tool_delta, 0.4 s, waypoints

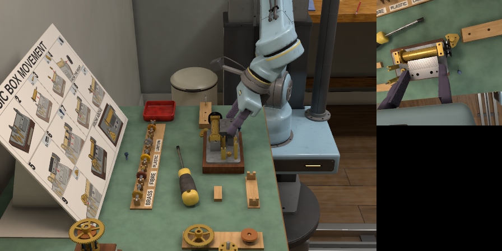R 79 568 963, -52 86 1, 4 1 100, 55. Base. Camera 641, -2 52 85, 100 4 0

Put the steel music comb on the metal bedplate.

R496500505499500500490 B500500500
